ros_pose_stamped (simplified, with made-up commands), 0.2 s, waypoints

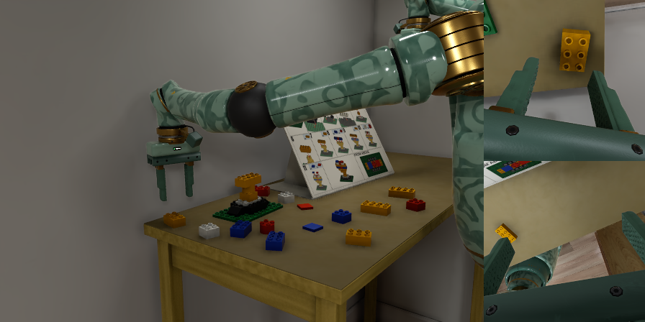R 543 -361 1134, 0 0 -100, 0 -100 0, 110. L 610 439 871, 0 -1 -100, 13 99 -1, 51. Base. Camera -269 876 1134, 80 -57 -19, -58 -81 -2
right_pose: {position: {x: 0.5433, y: -0.3611, z: 1.1343}, orientation: {x: -1.000, y: 0.000, z: 0.000, w: 0.000}}
right_gripper: {position: 0.1100}
left_pose: {position: {x: 0.6105, y: 0.4387, z: 0.8707}, orientation: {x: -0.064, y: -0.998, z: 0.004, w: 0.001}}
left_gripper: {position: 0.0513}
base: {forward: 0.0000, left: 0.0000, turn_left: 0.000}

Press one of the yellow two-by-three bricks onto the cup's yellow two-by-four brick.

right_pose: {position: {x: 0.5429, y: -0.3613, z: 1.1343}, orientation: {x: -1.000, y: 0.000, z: 0.000, w: 0.000}}
left_pose: {position: {x: 0.6126, y: 0.4489, z: 0.8561}, orientation: {x: -0.011, y: -1.000, z: 0.000, w: 0.000}}
base: {forward: 0.0001, left: -0.0001, turn_left: 0.000}
